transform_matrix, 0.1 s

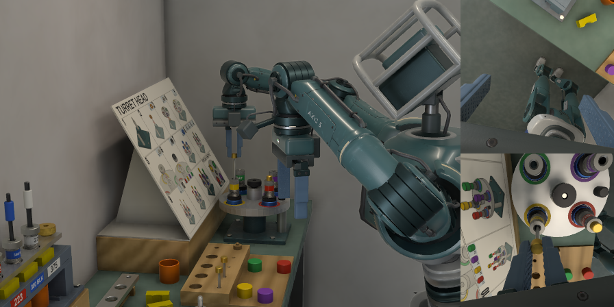R 500 -332 1221, 1 0 -100, -98 -18 -1, 14. L 279 319 1294, -1 0 -100, 34 -94 0, 110. Base. Camera 152 1551 1670, 18 -96 -23, -98 -18 -1
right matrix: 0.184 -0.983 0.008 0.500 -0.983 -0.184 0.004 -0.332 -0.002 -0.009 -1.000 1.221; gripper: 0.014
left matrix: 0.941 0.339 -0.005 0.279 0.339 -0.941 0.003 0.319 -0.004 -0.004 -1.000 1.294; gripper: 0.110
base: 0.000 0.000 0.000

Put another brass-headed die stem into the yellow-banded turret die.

right matrix: 0.183 -0.983 0.008 0.500 -0.983 -0.183 0.004 -0.329 -0.002 -0.009 -1.000 1.196; gripper: 0.008
left matrix: 0.941 0.339 -0.005 0.279 0.339 -0.941 0.002 0.320 -0.004 -0.004 -1.000 1.294
